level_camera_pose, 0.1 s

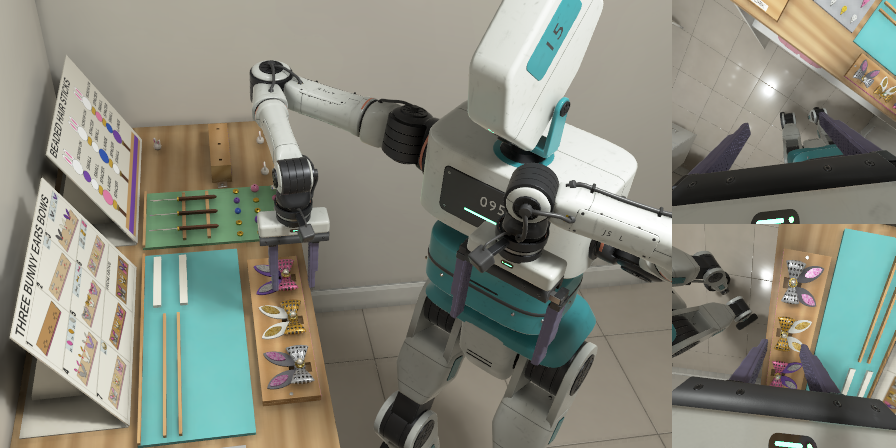R -43 1106 1130, 0 100 0, -99 0 -16, 60. L 272 877 803, 0 100 0, -77 0 64, 128. Base. Camera 1235, 2 65 76, 100 -4 0
R489777533500600500401500484060 L568719451500600500423500564128 B500500500

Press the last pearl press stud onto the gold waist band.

done
